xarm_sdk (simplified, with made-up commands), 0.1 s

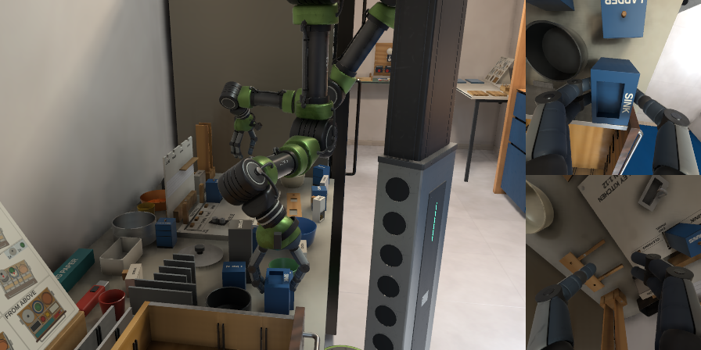R 577 -88 159, 1 2 -100, -1 100 2, 49, tips 0 -33 145, 12 33 146, -12 33 146. L -32 497 114, -1 1 -100, -82 -57 0, 44, tips 0 30 145, 12 -31 146, -12 -31 146. Base. Camera -543 1169 640, 60 -73 -32, -77 -63 0
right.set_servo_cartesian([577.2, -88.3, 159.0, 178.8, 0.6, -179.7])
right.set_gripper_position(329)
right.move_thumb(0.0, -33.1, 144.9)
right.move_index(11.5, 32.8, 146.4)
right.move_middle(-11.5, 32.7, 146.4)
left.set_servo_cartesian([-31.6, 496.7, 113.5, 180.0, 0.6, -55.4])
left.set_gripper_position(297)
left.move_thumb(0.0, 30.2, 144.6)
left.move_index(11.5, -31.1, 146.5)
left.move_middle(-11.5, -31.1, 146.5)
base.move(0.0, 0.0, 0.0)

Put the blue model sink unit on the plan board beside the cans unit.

right.set_servo_cartesian([577.5, -88.5, 158.8, 178.8, 0.5, -179.7])
right.set_gripper_position(332)
right.move_thumb(0.0, -33.4, 144.9)
right.move_index(11.5, 33.1, 146.5)
right.move_middle(-11.5, 33.0, 146.5)
left.set_servo_cartesian([9.7, 510.1, 147.0, 180.7, 3.4, -64.2])
left.set_gripper_position(199)
left.move_thumb(0.0, 9.8, 138.4)
left.move_index(11.5, -13.8, 142.5)
left.move_middle(-11.5, -13.8, 142.5)
base.move(0.0, 0.1, 0.0)
